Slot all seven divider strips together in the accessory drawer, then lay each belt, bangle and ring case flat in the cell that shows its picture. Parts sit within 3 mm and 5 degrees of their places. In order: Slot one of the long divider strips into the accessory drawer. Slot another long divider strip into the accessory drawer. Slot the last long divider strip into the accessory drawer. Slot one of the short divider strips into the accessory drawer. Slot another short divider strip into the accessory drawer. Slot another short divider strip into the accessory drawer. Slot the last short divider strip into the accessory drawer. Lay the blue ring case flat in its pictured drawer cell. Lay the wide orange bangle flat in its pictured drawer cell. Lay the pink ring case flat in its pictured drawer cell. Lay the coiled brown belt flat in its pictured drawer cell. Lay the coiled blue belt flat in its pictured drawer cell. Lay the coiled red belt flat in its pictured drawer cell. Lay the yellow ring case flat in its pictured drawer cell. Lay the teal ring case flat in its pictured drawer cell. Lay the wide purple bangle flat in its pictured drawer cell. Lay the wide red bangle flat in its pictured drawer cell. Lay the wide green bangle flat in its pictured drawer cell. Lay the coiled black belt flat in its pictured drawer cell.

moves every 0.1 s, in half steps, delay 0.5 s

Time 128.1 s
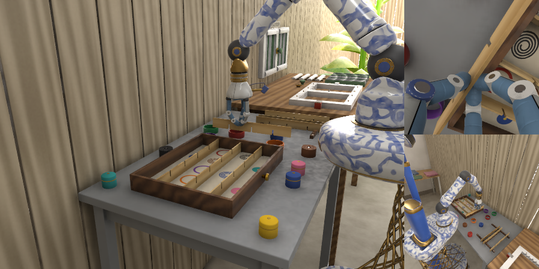C519 R532586538502600499451500413000t500491646i506505644m496505645e588467523

R488512486
hold
hold
R500500500
hold
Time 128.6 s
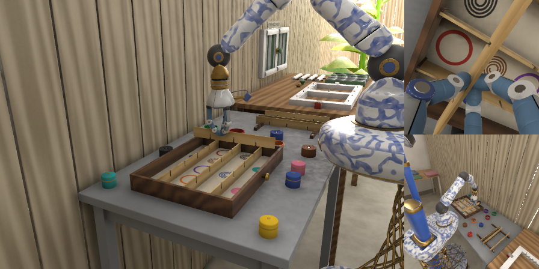C519 R516589520502600499451500413000t500491646i506505644m496505645e576473515

R500502500500500498500
R498502500503500496500
R498506500503500496500
R498508500
R500508500
R500506502
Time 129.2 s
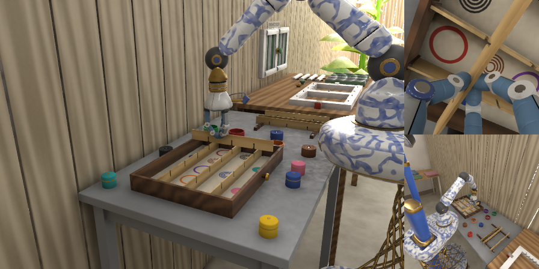C519 R515590519502600498451500413000t500491646i506505644m496505645e575474514

R500506502
R500508500
R500510500502500502500
R500510500
R500508500
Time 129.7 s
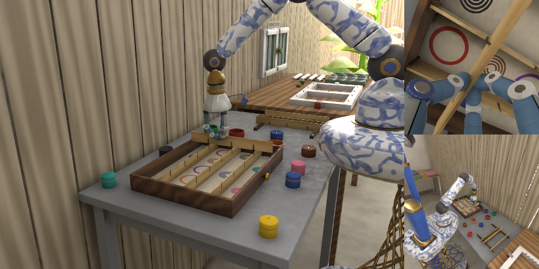C519 R514592519505600500451502413000t500491646i506505644m496505645e573476513

R500508500502500502500
R500510500
R500510500
R498512500
R498512500
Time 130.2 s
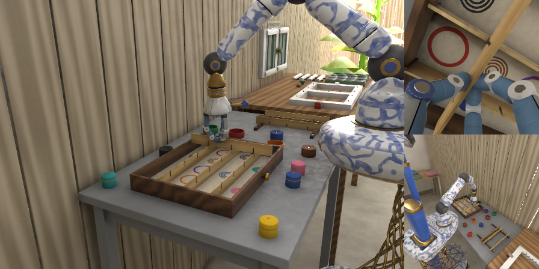C519 R514594519504600500451502413000t500491646i506505644m496505645e572477513

R498510500
R500510502
R500510502
R500510500
hold
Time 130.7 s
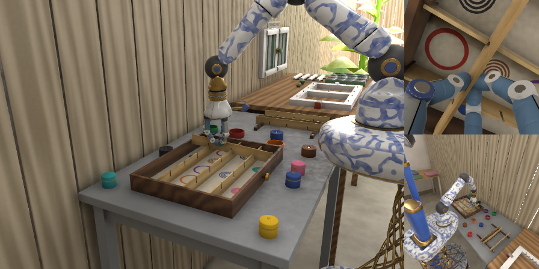C519 R515597519503600501450502413000t500491646i506505644m496505645e571478513

hold
R500500500
hold
hold
R500506500
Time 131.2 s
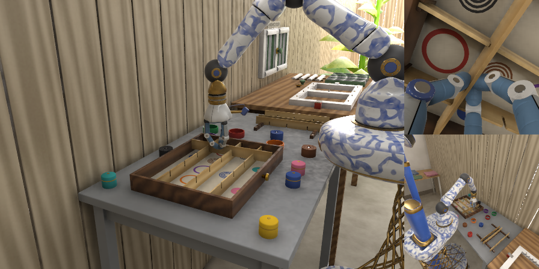C519 R514600519503600501450502413000t500491646i506505644m496505645e570479513

R500512500
R500514500
R500510500t500517490i481488486m519487485
R500506500t500506497i493496496m507495496
R500502500t500499500i501500500m499500500
Rt500499500i501501500m499501500
Rt500499500i501501500m499501500
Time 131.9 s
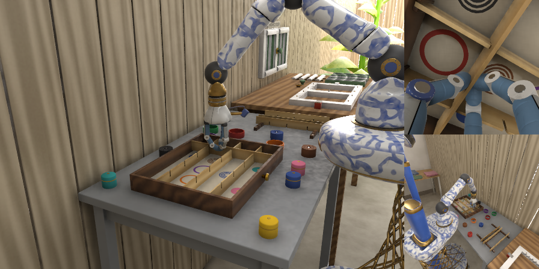C519 R514602519503600501450502413000t500491646i506505644m496505645e569480514

Rt500498499i501501499m498501499
Rt500494499i505502500m494502500
Rt500492499i507502501m492503500
Rt500494500m492502501
Ri505501502
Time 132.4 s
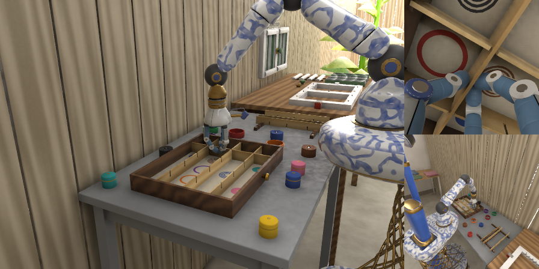C519 R514603519503600501450502413005t500489647i508507645m494507646e568481514

Ri503501501
Rm498500501
hold
hold
hold
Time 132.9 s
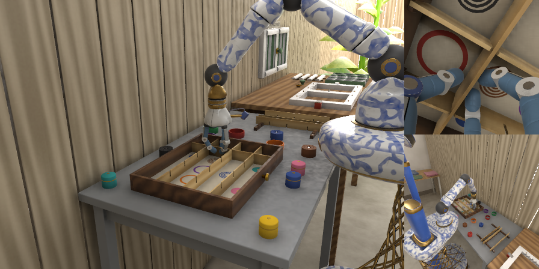C519 R514603519503600501450502413019t500481646i514509646m486509646e568481514

hold
R500478500
R503456504t500499500i502501500m499501499
R519446523
R538450547i501501500m499501500
R559468572
R575486591498500500500
R580498597
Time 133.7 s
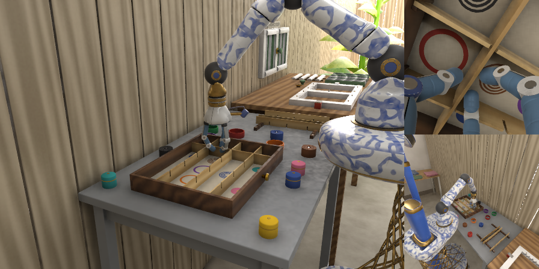C519 R514600519503600501450502413022t500481646i516509646m484509647e569480513

R582500600500500500500
R582500600500500502500
R580500597
R578498597
R580500597
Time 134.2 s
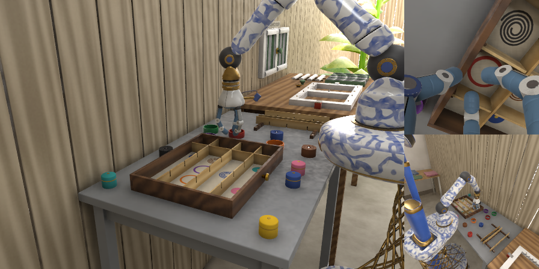C519 R529591536502600501451502413025t500480646i518510646m482510647e581471520

R580500597500500500500
R580500597
R578500597500500502500
R578500595
R582500598
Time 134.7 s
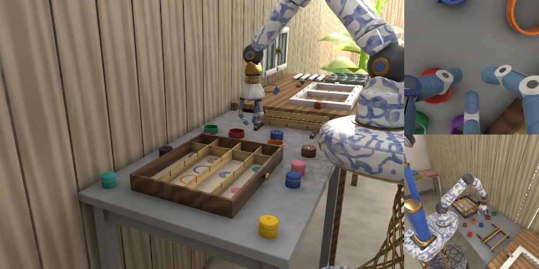C519 R550591563501600500451501413025t500480646i518510646m482510647e595469533

R578502597
R569506586
R561514575
R542522552502500502500
R526526532
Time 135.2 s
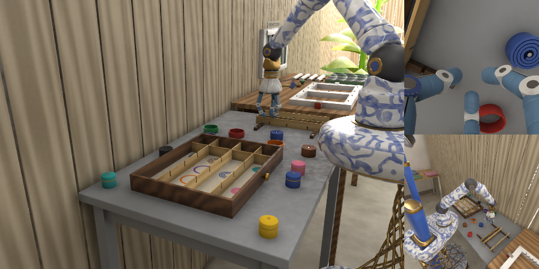C519 R572591590499600500451500413025t500480646i518510646m482510647e609472544

R510518513
hold
hold
R500500500
R500502500t500501500i499499500m501499500
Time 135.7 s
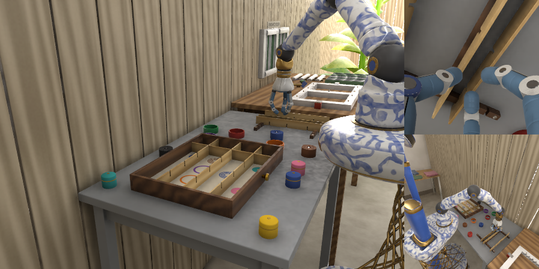C519 R588596610498600500451499413025t500480646i518510646m482510647e620481556

R500512500t500502499i496497498m505497498
R500524500t500501500i499499500m501499500
R500528500t500502499i497498498m504498498
R500524500t500505498i494497497m506496497
Rt500500501i501501501m499501501
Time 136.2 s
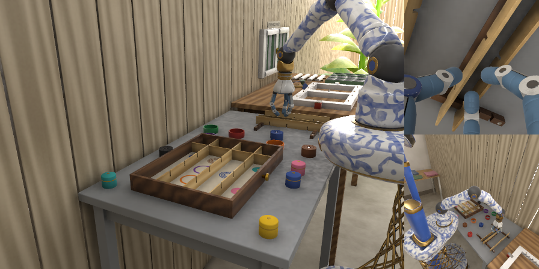C519 R589597611498600501451500413025t500480646i518510646m482510647e620482556

R500504500
hold
Rt500503501i498498501m503498501
Rt500505500i496498500
Rt500505500i496497500m505497500
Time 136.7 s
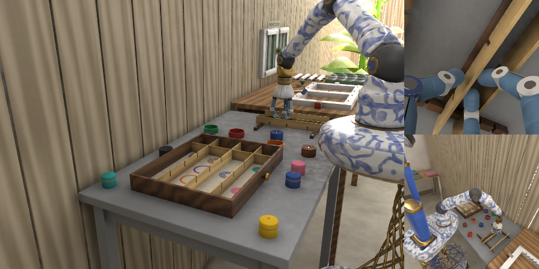C519 R589603611498600500451500413014t500484645i513507644m488507644e619485558

Rt500506500i495497500m505497500
Rt500505500i496498500m505497500
Rt500505500i495498500m505497500
Rt500500499i499500499m506496499
Rt500506497i494495496m507495495
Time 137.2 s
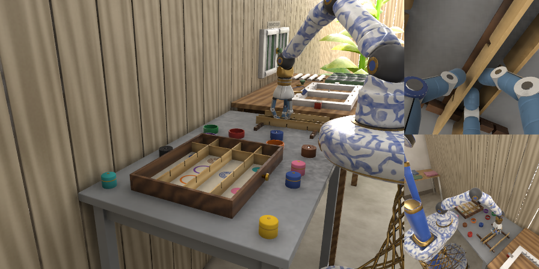C519 R589603611498600501451500413014t500485647i513508647m488507647e619485558

Rt500515491i484489489m517489487
Rt500523486i475485481m525484478
Rt500524485i475485480m525484478
Ri476485480
Rm525484478
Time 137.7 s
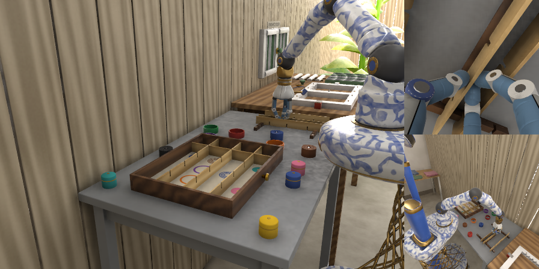C519 R589603611498600501451500413006t500488647i509506647m493505648e619485558

hold
hold
R500478500
R500454498
R495432491
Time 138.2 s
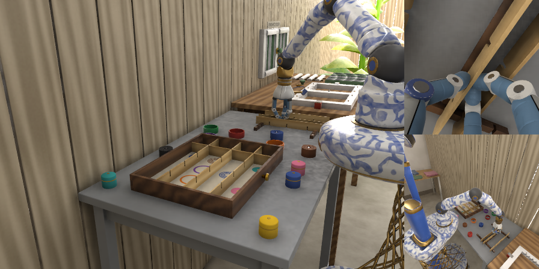C519 R589603611498600501451500413000t500490646i506504645m495504646e619485558

R484424482
R460444450498500498500
R438470419
R426490403
R424498401
R426500403
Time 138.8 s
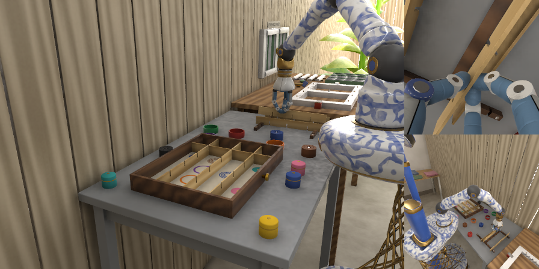C519 R588592610498600501451500413000t500490646i506505645m495505646e620480555

R424500401
R424498403498500500500
R424498403
R426500403498500498500
R426500401
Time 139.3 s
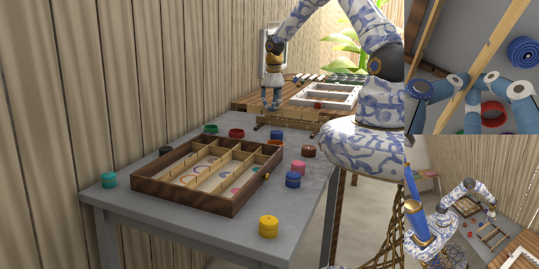C519 R570586587499600500451500413000t500490646i506505645m495505646e612469543

R424500403498500500500
R424500403
R424500403498500500500
R424500403
R424500401
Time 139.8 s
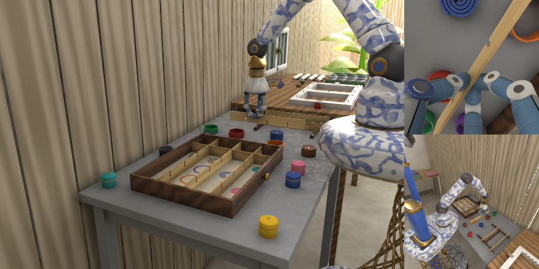C519 R550586560501600500451500413000t500490646i506505645m495505646e600466532

R426498403
R424498401498500500500
R424500403
R433506414
R443510426
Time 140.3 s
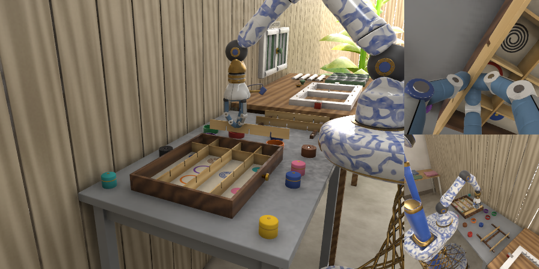C519 R529586533501600499451500413000t500490646i506505645m495505646e587467522

R459514446
R474518466
R488514484
hold
hold
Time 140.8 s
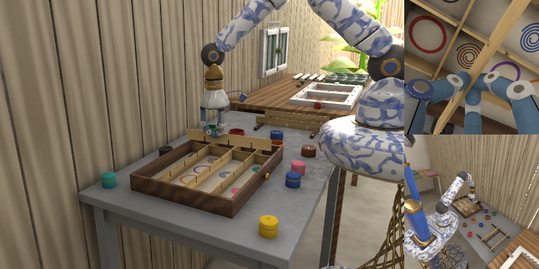C519 R510587508502600498451499413000t500490646i506505645m495505646e574473511

hold
hold
R500502500502500498500
R500504500505500495500
R500508500
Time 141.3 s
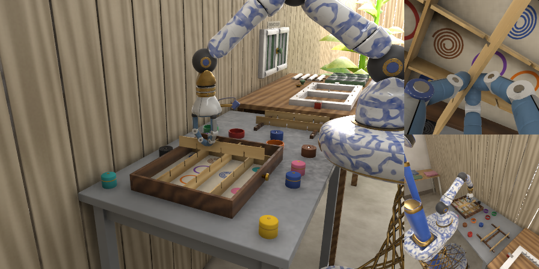C519 R505590501502600497450499413000t500490646i506505645m495505646e569478507

R500510500
R500508502
R498506502502500500500
R498506500
R500508498
R502508500500500502500
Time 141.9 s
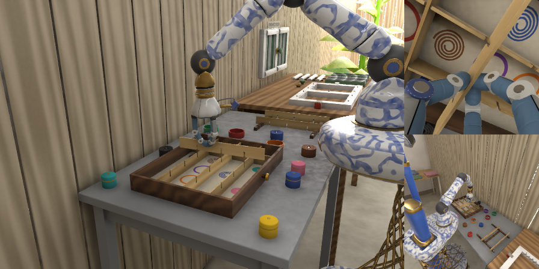C519 R505591501504600499450502413000t500490646i506505645m495505646e567479506

R502510500
R500508500502500502500
R500510498
R500510498502500502500
R502510500
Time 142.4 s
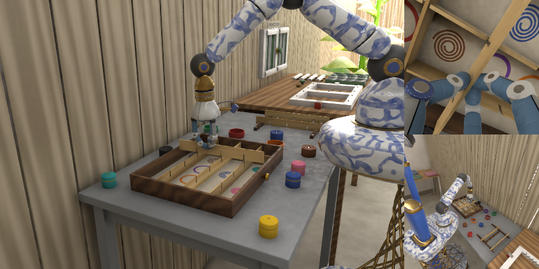C519 R505593501504600500450502413000t500490646i506505645m495505646e566480505

R500510502
R500510502
R500510500
R502510500
R500510500
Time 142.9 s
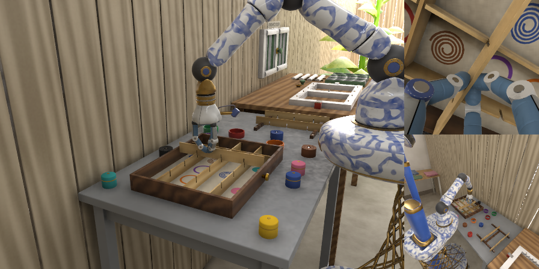C519 R505596501502600501450502413000t500490646i506505645m495505646e566481505

R500508500
hold
hold
hold
R500506500
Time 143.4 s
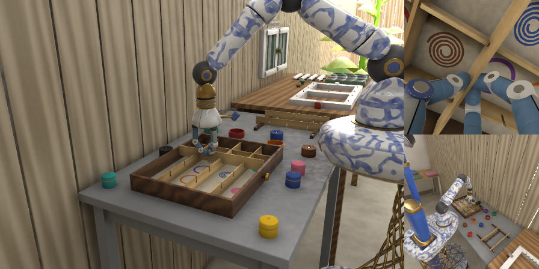C519 R505599501502600501450502413000t500490646i506505645m495505646e565482505

R500512500
R500514500
R500510500t500517490i481488486m519487485
Rt500506497i493496496m507495496
Rt500499500i501500500m499500500
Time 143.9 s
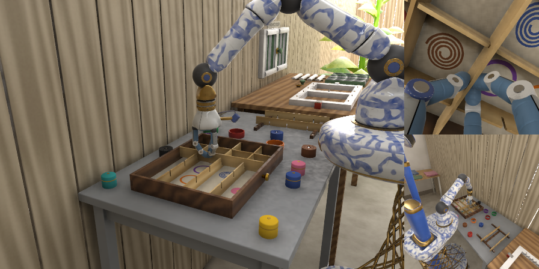C519 R505601501502600501450502413000t500490646i506505645m495505646e564483505

R500502500t500499500i501501500m499501500
Rt500499500i501501500m499501500
Rt500498499i502501499m498501499
Rt500495500i505502500m494503500
Rt500492500i507503501m491504500
Rt500494500i507503501m491503500
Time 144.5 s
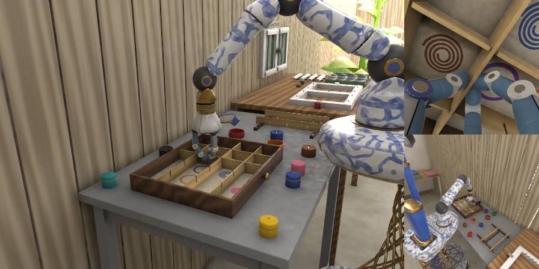C519 R505603501502600501450502413003t500489647i507505645m494505646e563485505

Rt500497500i505502501m494501500
Rm497500501
Rm499500501
hold
hold
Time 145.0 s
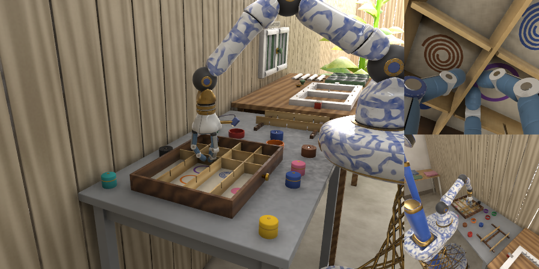C519 R505603501502600501450502413019t500481647i513509646m486509646e563485505

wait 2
R500476500
R506454503t500499500i502501501m499501500
R525446522
R547452545
R568470568i501500500
R586486584498500500500
R593496589
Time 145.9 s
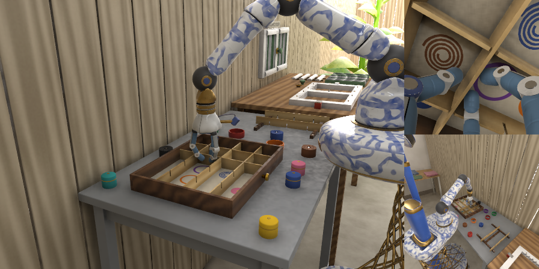C519 R505600501502600501450502413022t500481647i516510646m483509647e565482505

R593500589
R593500589
R591500589500500500500
R593500589
R593500589
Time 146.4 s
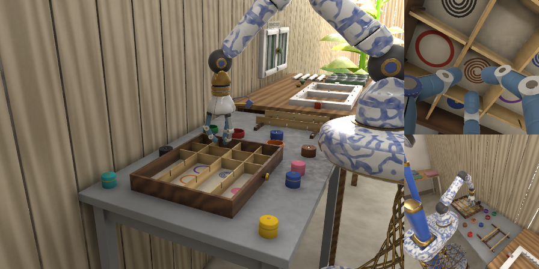C519 R519591515501600501450502413025t500480647i518510647m483510647e576471512

R591498589500500500500
R593498589
R593500589498500500500
R591500589
R593500589500500500500
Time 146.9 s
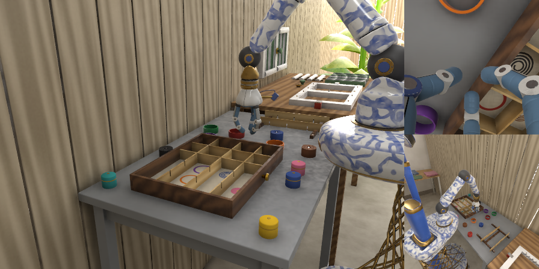C519 R547591542500600501451501413025t500480647i518510647m482510647e595464525

R591500587
R593500589
R589502587500500500500
R582506580
R570512568
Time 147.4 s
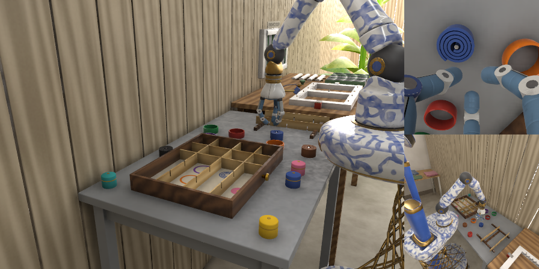C519 R569591564500600500451500413025t500480647i518510647m482510647e608463534

R550522549
R531528528
R513518512
hold
R500500500
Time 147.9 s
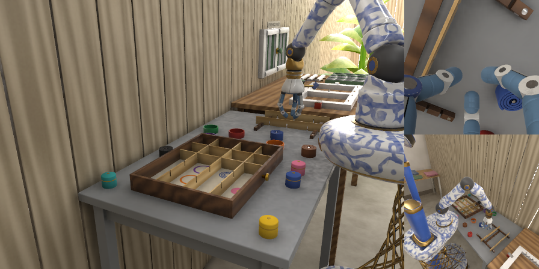C519 R594592588499600499451499413025t500480647i518510647m482510647e623467544

hold
R498502500i499500500m501499500
R498514500500500502500t500504499i495497498m505497498
R498526500t500501500i499499500m501499500
R498528502t500501500
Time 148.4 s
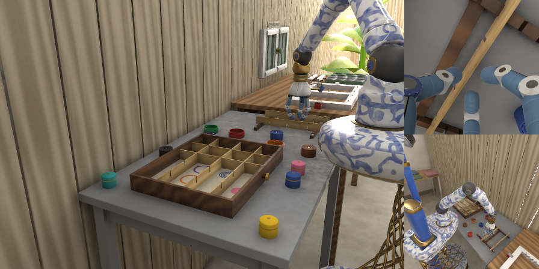C519 R601597595499600500451500413025t500480647i518510647m482510647e627472549

R498522502
R500512500
R500504500
hold
Rt500502500i497499500m503499500
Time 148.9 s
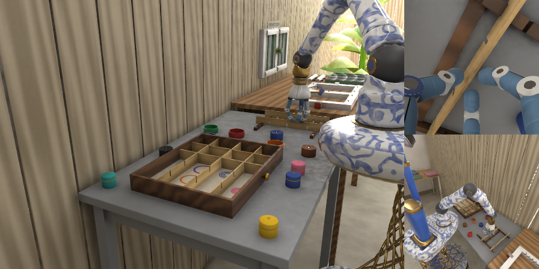C519 R601601595498600500451499413021t500481646i516509646m485509646e627475551

Rt500504500i495498500m505497500
Rt500504500
Rt500504500i495497500m505497500
Rt500504500i495497500m505497500
Rt500504500i495497500m505497500
Rt500505500i495497499m505497499
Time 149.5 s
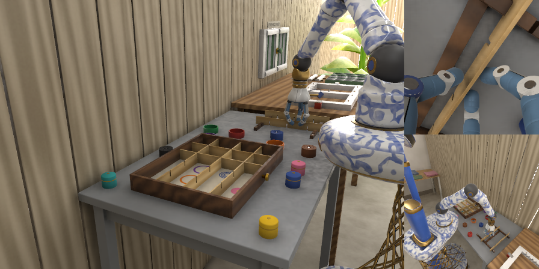C519 R601603595498600500451499413021t500481646i516509647m484509647e626476552

Rt500499500i495497499m505497499
Rt500508495i490493493m511493493
Rt500517490i481488485m520487485
Rt500524485i473484476m527484476
Ri474485478
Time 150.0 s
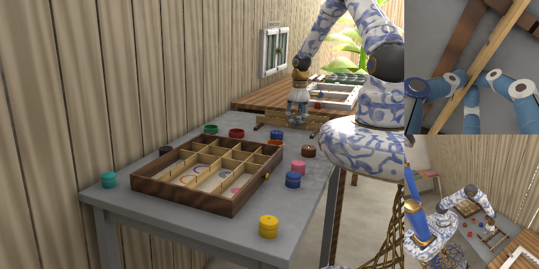C519 R601603595498600500451499413007t500487647i509506647m491505647e626476552

hold
Rt500521487
hold
R500496500
R500478500
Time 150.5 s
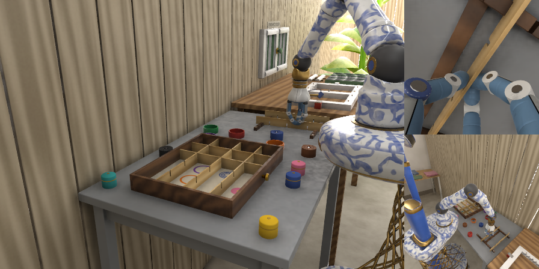C519 R601603595498600500451499413000t500489646i505503645m495503646e626476552

R498456498
R493434491500506500500m525485478
R481426479500516500500
R454444452500532500500
R427472426500548500500
R416490416502558500500
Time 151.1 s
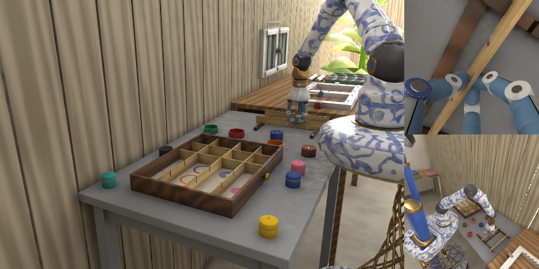C519 R601601596498600500451499413000t500489646i505504645m495504646e626474551

R419496415502562500500
R422498417500564500500
R425500424500564500500
R429500428500564500500
R431500428500564500500
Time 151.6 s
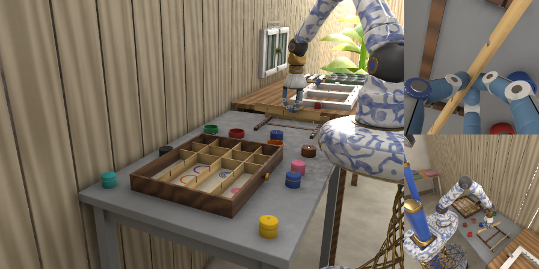C519 R589587583499600501428500430000t500489646i505504645m495504646e618462536

R433498431500564500500
R434498433500564502500
R436500435500564502500
R436500435500564500500
R438500435500564500500
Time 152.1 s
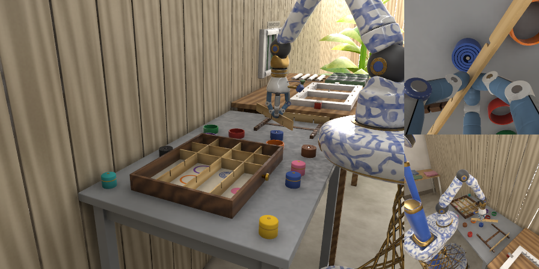C519 R570586563500600503403500477000t500489646i505504645m495504646e605459526

R436498433500566500500
R436498433500564500500
R436500433500564500500
R436500433500564500500
R436498433502564500500
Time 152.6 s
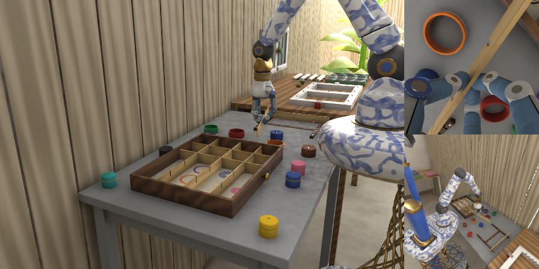C519 R553586545501600502407500536000t500489646i505504645m495504646e593460514

R435500431502564500500
R431500428500564502500
R429498428500564502500
R427498424500564500500
R422500419500562500500
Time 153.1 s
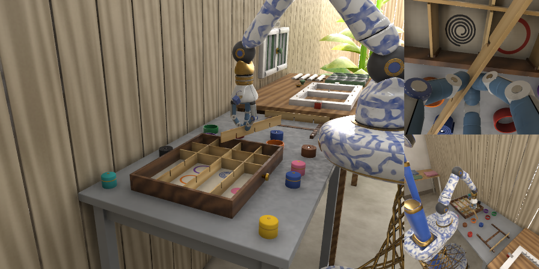C519 R535586526503600501444501583000t500489646i505504645m495504646e582463501

R420500417500562502500
R426504422500554502500
R437508431500542502500
R452514451500532502500
R468518468500522502500
